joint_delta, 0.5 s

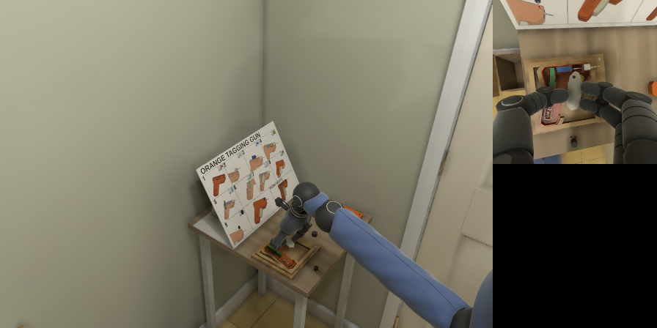R joints 1 6 31 98 -2 -83 88, 621 -643 54, 24 -24 -94, -46 -88 10, 16, tips 0 -21 158, 15 18 160, -15 18 160. Torso joints 931. Base. Camera 372 378 1056, 30 -78 -56, -94 -35 -1

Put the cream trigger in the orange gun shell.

R584443623470467412444485t500502499i500498499m500499499 B500500500
